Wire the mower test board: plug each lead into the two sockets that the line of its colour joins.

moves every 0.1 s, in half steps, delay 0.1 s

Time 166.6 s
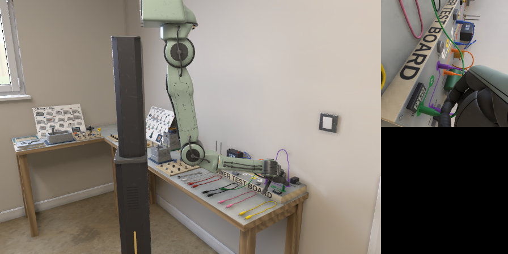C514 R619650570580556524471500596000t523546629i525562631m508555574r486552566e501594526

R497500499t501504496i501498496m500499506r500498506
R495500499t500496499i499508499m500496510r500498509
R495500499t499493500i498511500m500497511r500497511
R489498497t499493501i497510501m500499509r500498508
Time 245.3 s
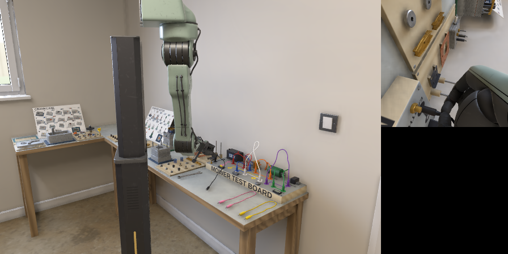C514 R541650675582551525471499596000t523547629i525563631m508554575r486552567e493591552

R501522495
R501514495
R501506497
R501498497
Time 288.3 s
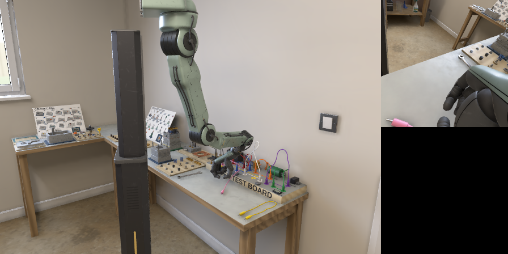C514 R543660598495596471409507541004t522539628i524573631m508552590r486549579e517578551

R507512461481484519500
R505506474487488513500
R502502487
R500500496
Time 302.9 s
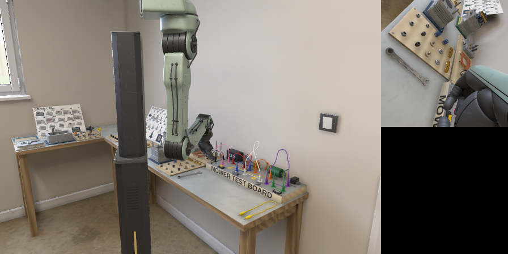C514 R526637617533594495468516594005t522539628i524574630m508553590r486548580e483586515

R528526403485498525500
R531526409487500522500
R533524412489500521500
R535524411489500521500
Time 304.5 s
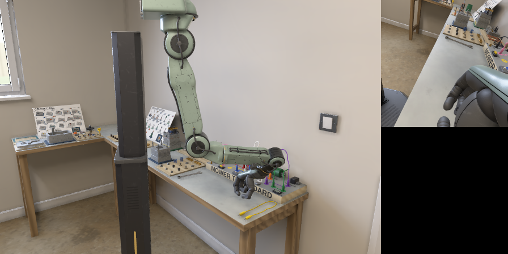C514 R561658540472594480455505589005t522539628i524574630m508553590r486548580e514584525

R536524455495496515500
R530522461497496514500
R526520466497496511500
R521516473499496510500
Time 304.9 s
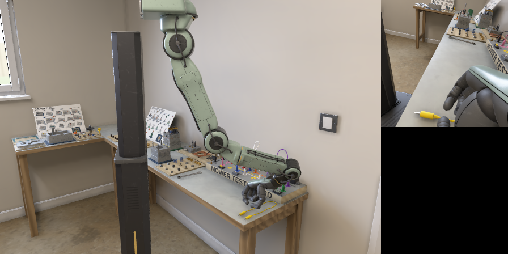C514 R567663530462590478452501588005t522539628i524574630m508553590r486548580e532577523

R511508484
R505502492498500501500
hold
hold
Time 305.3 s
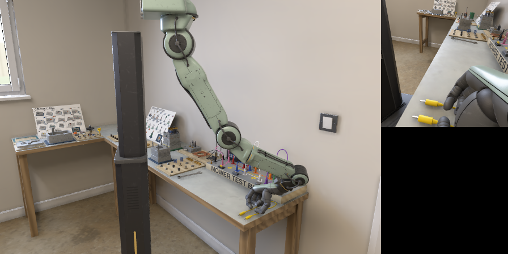C514 R570665527459588477451500587005t522539628i524574630m508553590r486548580e538574522

R496508500500490500500
R495516499500482500500
R496522500500484500500
R498528501500488500500
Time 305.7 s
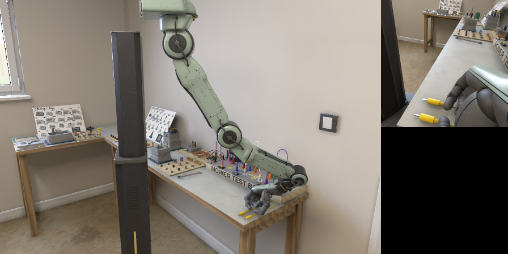C514 R569667527461588474444500583005t522539628i524574630m508553590r486548580e540573523

R500526500
R502520499
R500512500
hold
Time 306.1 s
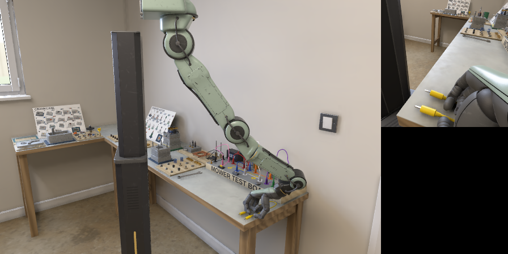C514 R569672527462588472441500581004t523540628i524574630m508553590r486548580e547568523

Rt499500500i500498499m500500499
R500504500500498500500t500503499i501495498m500500497r500501497
Rt500506498i501493497m501500496r500500496
Rt500506498m501500496
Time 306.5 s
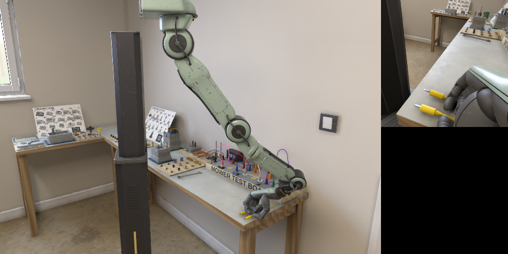C514 R569672527462588472440500580001t523541627i524571629m508553587r486549578e548568523

Rt499497502i499504502m500500503r500500503
Rt499494504i499507504m500500503
Rt498492504i498507504r500500503
Rt498493503i499505502m500500501
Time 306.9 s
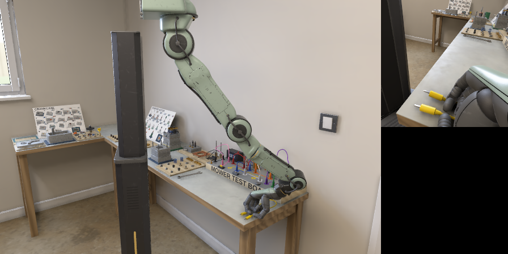C514 R569672527462588472440500580001t523542628i524572630m508552588r486548580e548568523

Ri499504502
Rt498494503
hold
Rt499498502i500500501
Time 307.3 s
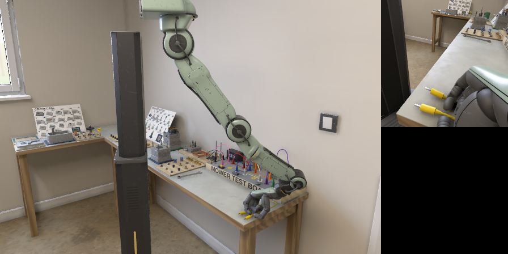C514 R569672527462588472440500580004t523540628i524574631m508552589r486548580e548568523

Rt499503501i500495500
R497504499t499504500
Ri500495500
Rt499503500i501495500
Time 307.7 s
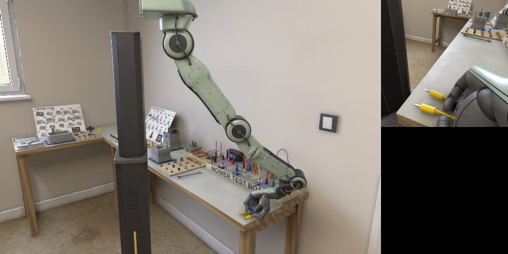C514 R569672527462588472440500580000t523542628i524570631m508552589r486548580e547569523

Ri500495500
Rt499503501i500495500
Rt499503500i500495499
Rt499504500i501495499
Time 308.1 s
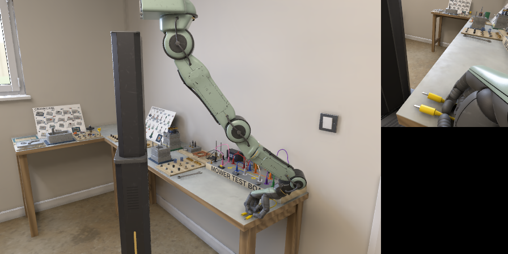C514 R569672527462588472440500580000t523545629i525565631m508552589r486548580e547569523

R497490499t499504500i501495499
R497476499i500499499
R497468499t499501499i500498499
R497468499t500504498i501494497m500500499r500500498
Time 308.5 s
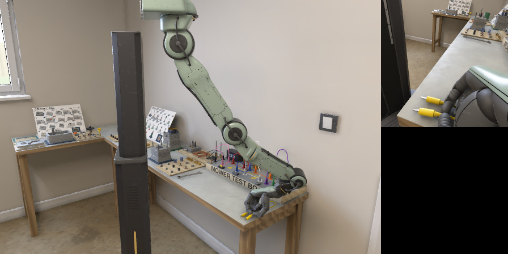C514 R569668527462588472440500580000t523547629i525564632m508552589r486548580e540573524

R498480501t501507496i502491495m500500496r500500496
Rt501509495i502490494
Rm500500496r500500496
Rm500500496r500500497
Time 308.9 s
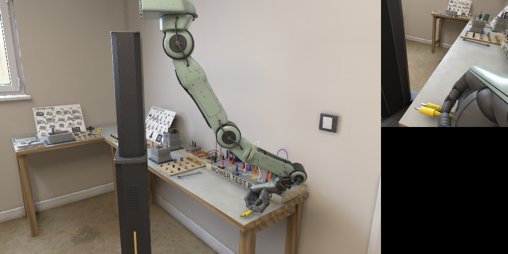C514 R569665527462588472440500580000t523546629i525563632m508553585r486548576e538574524

Rm500500496r500500497
R500498500499502498500t501512493i502488492m500500496r500501497
R501492502499504491500t502519489i504481487m500500496r500501497
R500484504501504486500t503525484i504476482r500501497
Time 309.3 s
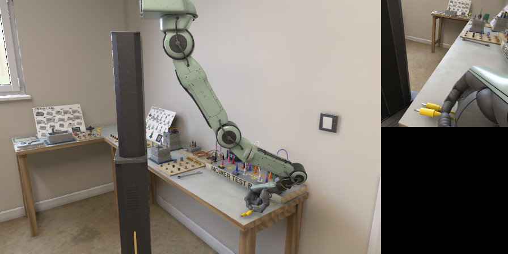C514 R569665527463589472441501581000t524546629i528563631m508553580r486549572e535576524

R499478505500506481500i503476481m500501497r500501497
R500474507499506479500
R498472508501506478500m500501498r500501498
R500468512503508477500r500502499
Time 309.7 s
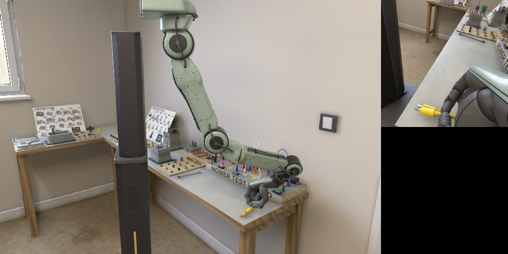C514 R570659529478594474446510583000t523547629i525563631m508554577r486550568e520582524

R503462517503508475500
R505456523504508472500
R505448532506508468500
R509436549512506467500
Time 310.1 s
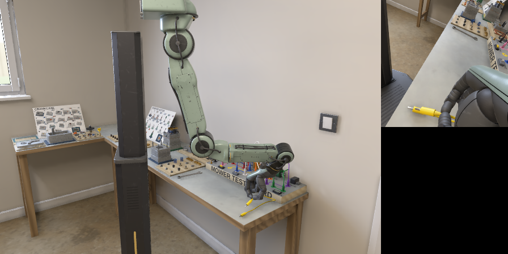C514 R571650533494597477453518587000t523547629i525563631m508554576r486552568e506586525

R513430567518504464500
R518434583520504464500
R519440594521502466500
R522448601523502465500
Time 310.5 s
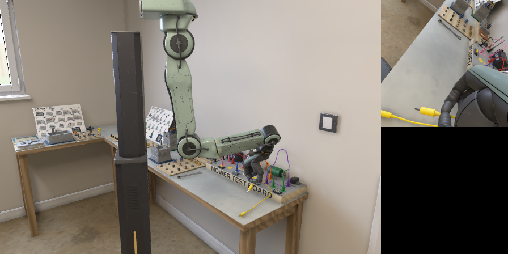C514 R575635549520597489461518590000t523547629i525563631m508554576r486552568e494587526

R522456606523502465500
R523462608523502465500
R524470612524500467500
R523478615526500466500
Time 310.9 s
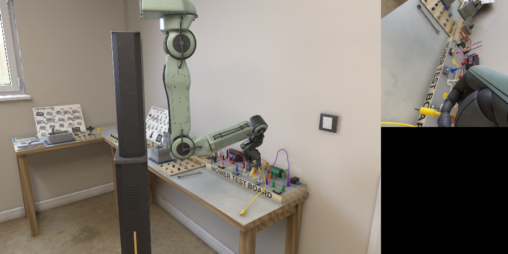C514 R581625573545589503467513593000t523547629i525563631m508554576r486552568e488587525

R523488615525502464500
R522502609525500464500
R519516601523500465500
R515538582521502469500
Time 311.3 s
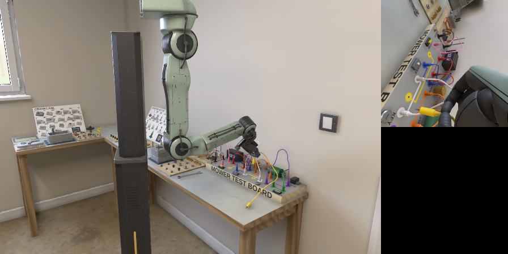C514 R587623598566573517470505595000t523547629i525563631m508554576r486552568e485587524

R511558561518502472500
R506572534512500481500
R501576509
R500568500
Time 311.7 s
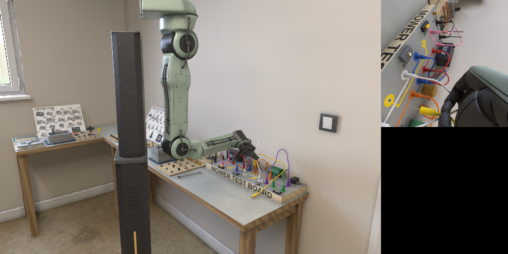C514 R590635609577559522472500596000t523547629i525563631m508554576r486552568e485587523

R500552500
R500528500
hold
R500502500
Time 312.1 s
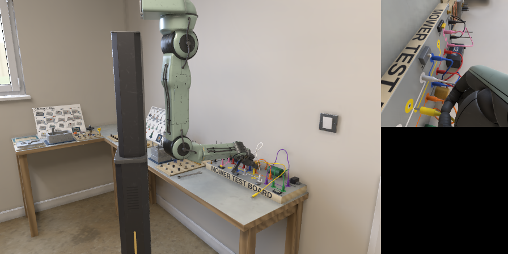C514 R590644609577559523472500596000t523547629i525563631m508554576r486552568e486587524

hold
hold
hold
R499502503
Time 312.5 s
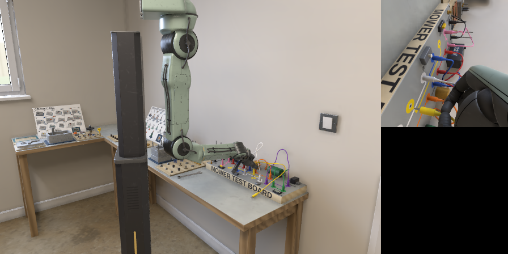C514 R590644609577559523471500596000t523547629i525563631m508554576r486552568e486587524

R499506505
R499508503
R500508500
R500508500t504525484
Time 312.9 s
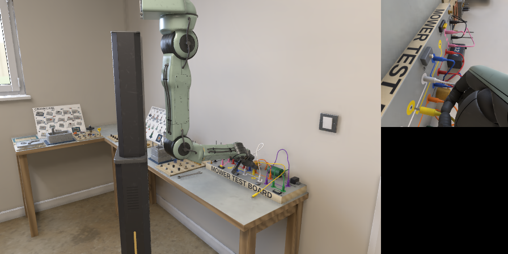C514 R590646610577559523471500596000t523547629i525563631m508554576r486552568e486587524

R500508500
R500508500
R500510500
hold
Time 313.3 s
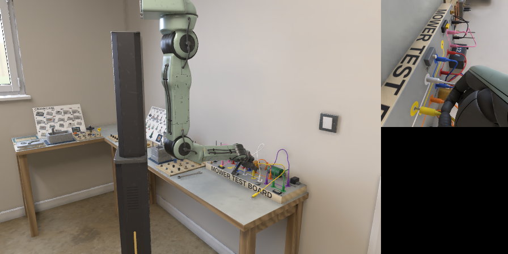C514 R590647610577559523471500596000t523548629i525563631m508554576r486552568e487587524

Rt503521487i505479485m500500499r500500499
Rt503520487i505480485
Rt503522485i505478483
Rt504525483i506476481
R501502497
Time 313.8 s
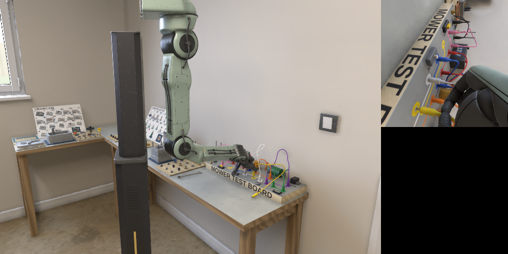C514 R590648610577559523471500596000t523547629i525563631m508554575r486552567e487587524

R501506495
R500516493
R500526496
R500530496
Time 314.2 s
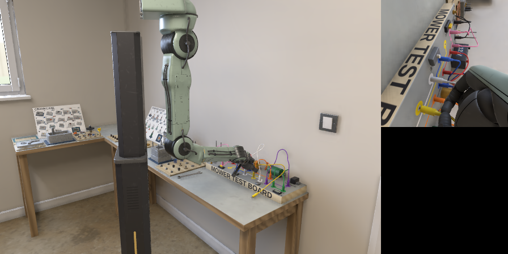C514 R590650609578559523471500596000t523548629i525563631m508554575r486552567e487587525

R500534496
R499530494t504524484i506476482m500500501
hold
R498522497
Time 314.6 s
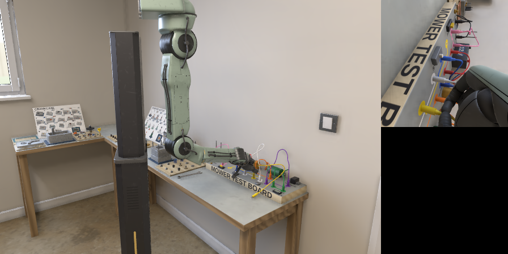C514 R590650609578558523472499596000t523548628i525563631m508554576r486552567e488587525

R497514499
R496506500
R496498500
R498498501
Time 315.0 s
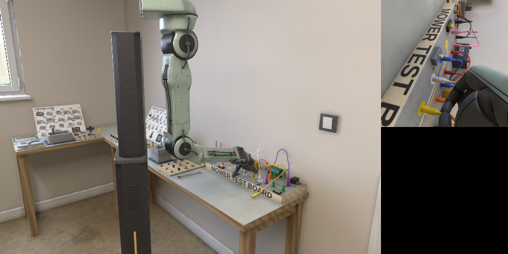C514 R590650609577559523472500596000t523548628i525563631m508554576r486552567e487587525

hold
Rt503521487i505479485m500500499
Rt502517490i504482488m500501498r500501498
Rt502515491i503484490
R497498499t501510494i502490493m500499502r500499502
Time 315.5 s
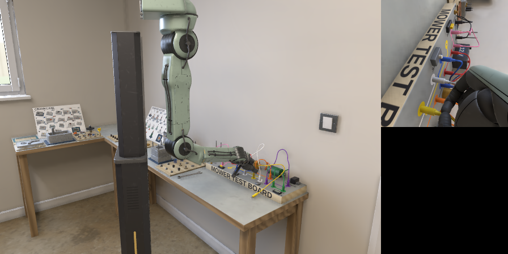C514 R590650609577559523471500596000t523547629i525563631m508555574r486553566e487587525

Rt500500498i500501497m500497509r500499507
R495500499t500493500i499509499m500498513r500497508
R492500498t500492500i499510499r500496509
R482496494r500498508
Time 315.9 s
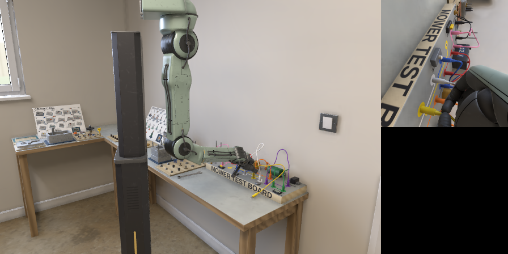C514 R589650609577559523471500596000t523543628i525569630m508552585r486550573e486587524

R474490492m499500503
R478470495498500508500i500500501
R486448497496500516500
R482434490491500527500t500501500i500499500
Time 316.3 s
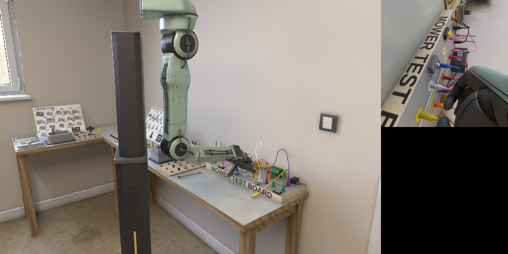C514 R584645608575562523471500596005t522539628i524574631m508552589r486549580e482587522

R474428481489500535500
R469448456487498541500
R465480428487498543500
R479512412485498544500
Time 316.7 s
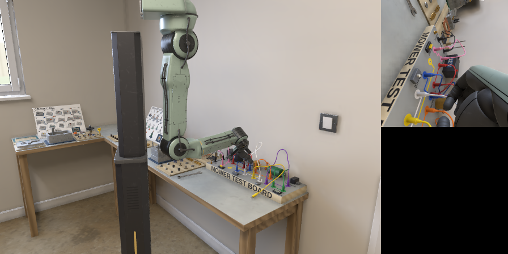C514 R577634600555582517470500595004t522540628i524573631m508552589r486549580e482587522

R501536410487498543500
R516544430488498538500
R518542456491498527500
R512528477493500516500
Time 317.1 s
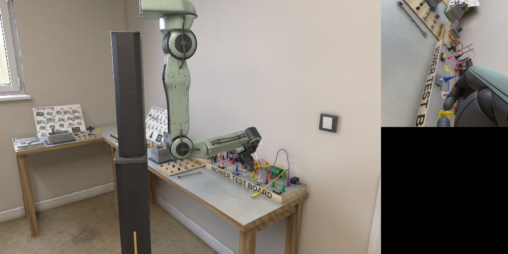C514 R576642583530595510468500595004t523540628i524573631m508552589r486549580e492587526

R504510491
R499500498498500501500
hold
hold
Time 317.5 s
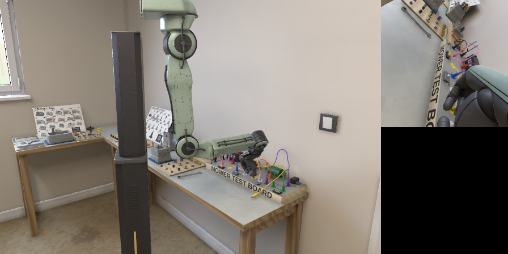C514 R576644581525596508468500595004t523540628i524573631m508552589r486549580e494587527

R508492498498498504500
R516480492496496509500
R529494482497496514500
R546528472494494518500
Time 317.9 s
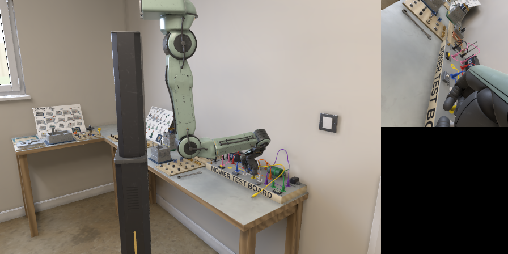C514 R579642580521598507467500594004t523540628i524573631m508552589r486549580e500586528

R548554471494494520500
R538564477493496519500
R524560485493496516500
R512546493494498513500
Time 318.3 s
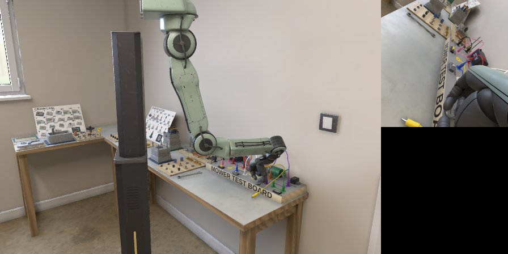C514 R587654574506600503463499593004t523540628i524573631m508552589r486549580e518583531

R505532497495500510500
R502516499496500505500
hold
hold
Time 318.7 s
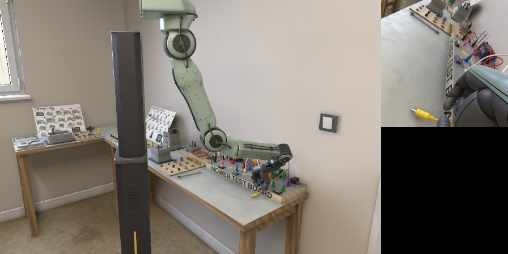C514 R588660573499600500462500593004t523540628i524573631m508552589r486549580e523581532

R498500501
hold
hold
R501512502
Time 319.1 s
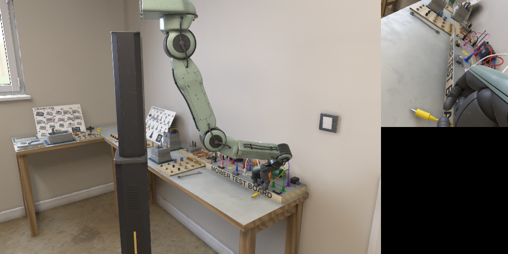C514 R588660573500600500462500593004t523540628i524573631m508552589r486549580e523581532

R502530503
R502534503
R501528502
R500518500
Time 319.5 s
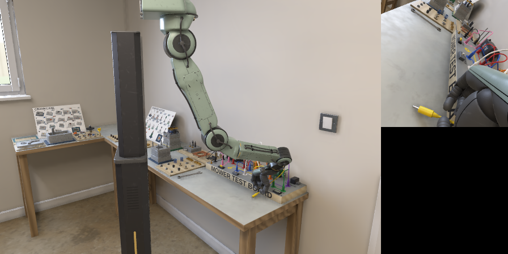C514 R588665574499600500462499593003t523540628i524573631m507551589r486549580e526580532

Rm501501501
hold
Rm501502502
R502510503494502501500m500502502
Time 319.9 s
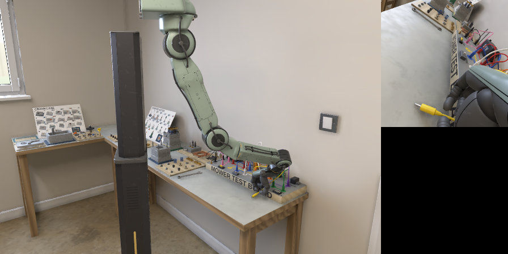C514 R588666573500600502462498592003t523540628i524573631m508551589r486549580e525580532

R502518503
R502528503m500502502
R503528505m500503503
hold
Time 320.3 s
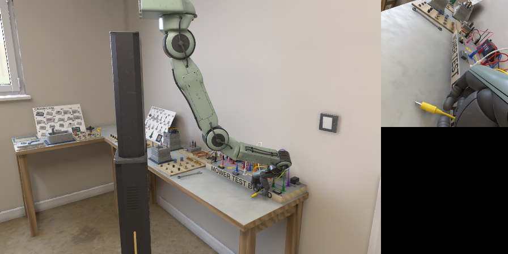C514 R588667573500600503462497592003t523540628i524573631m508551589r486549580e526579532

hold
Ri500499500
Rt500504500i501496500m500501502
Ri501495500m500501501
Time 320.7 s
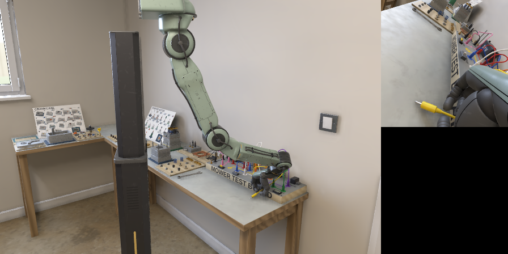C514 R588667573500600504462496592003t523540628i524573631m508552588r486549580e526580532

Rt500504500i501495500
Rt500503500i500495500
Rt500503500i500495500
Rt500503500i500495500
